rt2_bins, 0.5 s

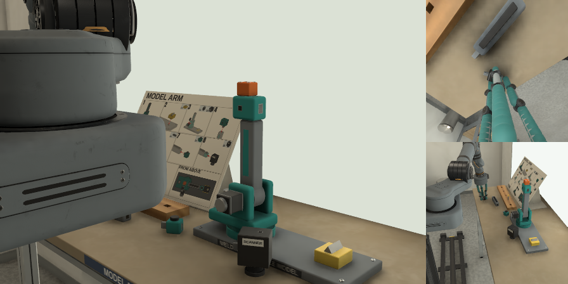R 343 547 22, 11 7 -99, 2 -100 -7, 29. Base. Camera -136 -424 373, 69 70 -19, 71 -71 -1

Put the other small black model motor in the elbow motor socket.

0 130 120 150 128 128 124 205 128 128 128
